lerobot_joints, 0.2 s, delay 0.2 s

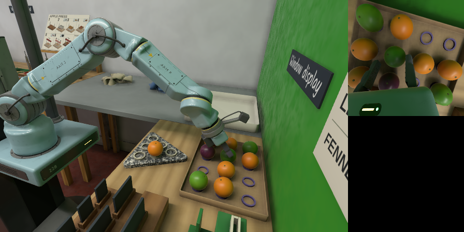R joints -19 51 -21 77 -129 -27 -46, 782 100 63, 57 11 -81, 41 -90 16, 58. Torso joints 474. Base. Camera 773 -408 426, -29 85 -45, 94 33 2
{"j1.pos": -18.6, "j2.pos": 51.0, "j3.pos": -20.6, "j4.pos": 76.7, "j5.pos": -128.8, "j6.pos": -27.1, "j7.pos": -46.4, "grip.pos": 81, "t1.pos": 473.8, "forward.pos": 0.0, "left.pos": 0.0, "turn_left.pos": 0.0}

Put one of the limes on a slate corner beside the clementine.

{"j1.pos": -17.6, "j2.pos": 54.4, "j3.pos": -19.7, "j4.pos": 73.9, "j5.pos": -128.9, "j6.pos": -26.6, "j7.pos": -48.7, "grip.pos": 81, "t1.pos": 473.8, "forward.pos": 0.1, "left.pos": 0.0, "turn_left.pos": 0.0}
